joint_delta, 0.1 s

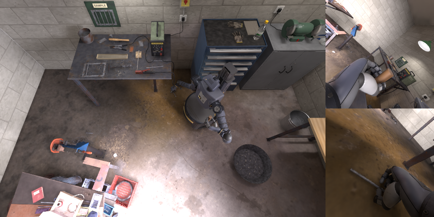R joints -13 8 67 57 61 -57 -95, 170 -537 5, 0 0 -100, 100 -5 0, 8, tips 18 30 106, 18 64 108, 6 43 74, -10 40 66, -22 39 60. L joints 48 68 18 102 140 -79 72, 331 313 923, -29 -96 0, -96 29 0, 21, tips 15 -28 124, 21 -65 125, 4 -65 125, -12 -64 122, -27 -61 109. Torso joints 185. Base. Camera 942 558 2280, -19 -37 -91, -88 48 -1

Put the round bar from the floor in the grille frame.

R507508501470508510479501t500499501i500500500m500500500r500500501l500500500 L501501499500501501501486t505463483i499522491m501510496r500507497l500499500 B500500500
